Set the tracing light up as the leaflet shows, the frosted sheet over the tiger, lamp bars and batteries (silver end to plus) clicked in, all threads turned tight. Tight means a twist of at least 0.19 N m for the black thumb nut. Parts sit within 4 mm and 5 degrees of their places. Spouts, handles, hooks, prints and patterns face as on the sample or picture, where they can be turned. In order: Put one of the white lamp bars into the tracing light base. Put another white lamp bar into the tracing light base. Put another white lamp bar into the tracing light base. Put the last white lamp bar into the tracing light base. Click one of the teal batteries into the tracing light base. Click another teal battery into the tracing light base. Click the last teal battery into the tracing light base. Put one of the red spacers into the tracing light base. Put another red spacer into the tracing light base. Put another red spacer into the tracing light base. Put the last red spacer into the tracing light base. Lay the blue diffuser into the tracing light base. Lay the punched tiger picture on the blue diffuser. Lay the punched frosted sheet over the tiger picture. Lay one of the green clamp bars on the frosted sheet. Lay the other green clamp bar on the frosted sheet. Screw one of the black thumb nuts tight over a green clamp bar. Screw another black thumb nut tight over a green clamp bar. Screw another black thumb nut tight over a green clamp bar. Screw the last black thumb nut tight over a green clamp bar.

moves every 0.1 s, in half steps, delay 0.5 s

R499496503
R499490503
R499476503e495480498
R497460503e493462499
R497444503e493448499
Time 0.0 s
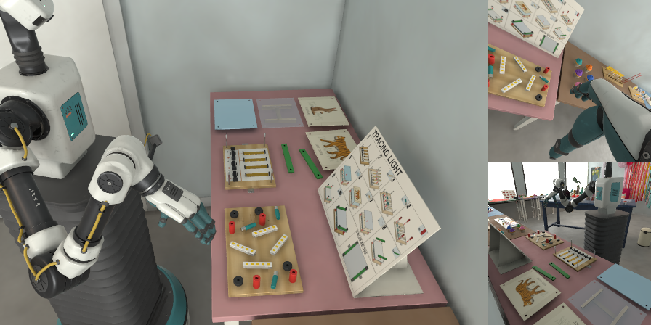C538 R469663395500600500598500478096t515488623i521606624m504606625r487607622l472604602e402674375

R498442505e497448499
R500446504e496450500
R501448502e493450499
R499454503e490452498
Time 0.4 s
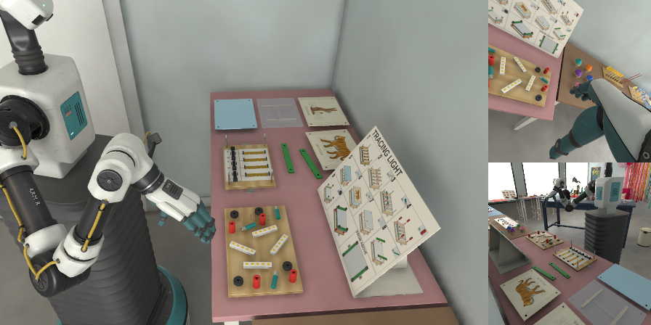C538 R470659394500600500598500478096t515488623i521606624m504606625r487607622l472604602e403670375

R499460503e488456498
R499474503e486470497
Re488486496
hold
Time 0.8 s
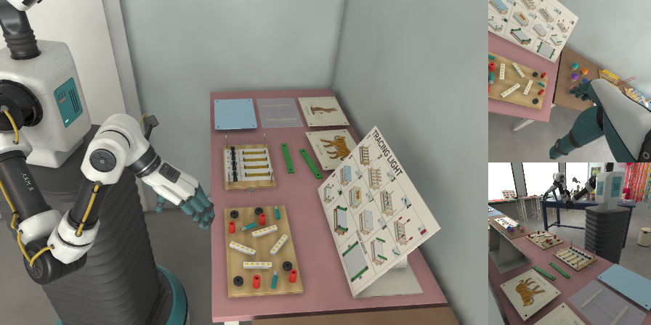C538 R469649395500600500598500478096t515488623i521606624m504606625r487607622l472604602e403663375

hold
hold
hold
hold
